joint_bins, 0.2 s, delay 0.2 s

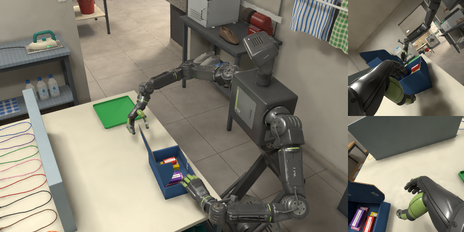R joints 56 63 -58 91 98 -49 47, 542 -250 133, -9 77 -63, 94 -14 -30, 62, tips 15 9 125, 21 85 126, 4 85 125, -12 86 122, -27 88 109. L joints 20 50 -28 94 130 -62 -83, 424 159 74, 9 -66 -74, -11 73 -67, 66, tips 15 -6 124, 21 -87 125, 4 -87 125, -13 -88 121, -27 -87 109. Torso joints 457. Base. Camera 835 1027 1180, -28 -75 -60, -94 35 0

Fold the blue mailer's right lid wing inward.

123 132 124 141 97 149 179 165 128 128 128 128 128 128 128 128 128 128 128 128 128 128 128 128 128 128 128 128 128 128 176 128 128 128 128 128 128 128 128 128 128 128 128 128 128 128 128 128 128 128
